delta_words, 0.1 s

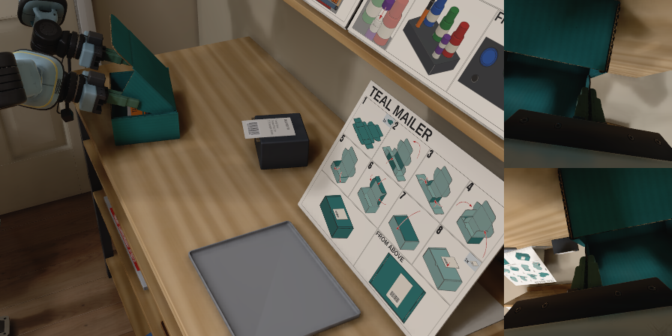R -277 736 1274, 90 39 22, -25 3 97, 2. L -322 735 1489, 91 37 17, -18 -2 98, 2. Base. Camera 1667, 0 59 81, 100 0 0

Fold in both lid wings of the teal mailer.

R down 1 near 1 tipaway 0 close 1 L right 2 down 1 away 2 ccw 1 tipleft 1 close 2 B500500500
